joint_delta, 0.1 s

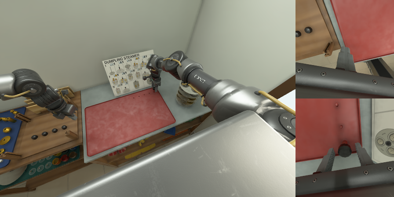R joints 78 10 -135 32 -50 30 -144, 659 -307 54, 0 0 -100, 100 4 0, 52. L joints 96 33 -117 100 -66 1 -55, 520 267 187, 0 0 -100, -50 -87 0, 0. Torso joints 860. Base. Head -22 54. Camera 118 -27 745, 54 -22 -81, -37 -93 0

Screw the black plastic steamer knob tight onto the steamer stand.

R499499499498500502500468 L500500500500500500500501 B500500500 E500500
